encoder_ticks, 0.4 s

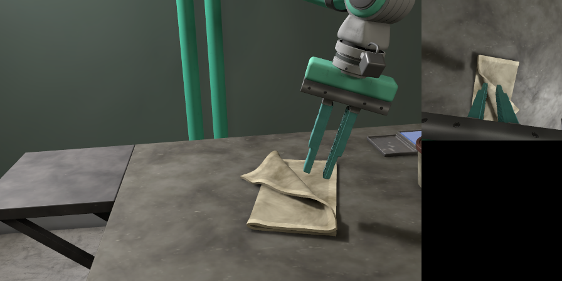R joints 89 87 -102 77 79 -91 50, 397 -591 85, -25 -14 -96, -84 -46 28, 20. Camera 735 -1175 389, -66 66 -35, 73 69 -7
3065,3041,893,2921,2949,1017,2619,20

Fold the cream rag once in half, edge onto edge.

3260,3053,936,3126,2994,1039,2611,27
